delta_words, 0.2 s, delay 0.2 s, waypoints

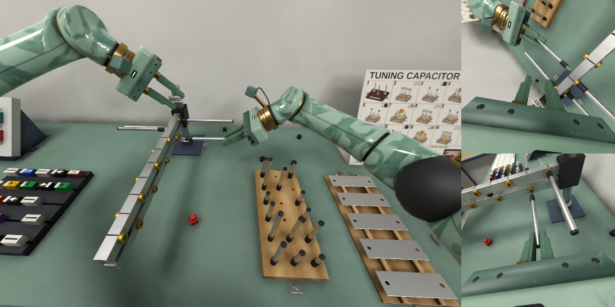R -13 317 399, -83 56 3, 4 1 100, 9. L -148 202 430, 66 72 19, -68 69 -24, 28. Base. Head 17 43. Camera 428, 0 68 73, 100 0 0

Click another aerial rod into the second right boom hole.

R left 2 away 1 tipright 1 close 9 L right 0 tipaway 0 B500500500
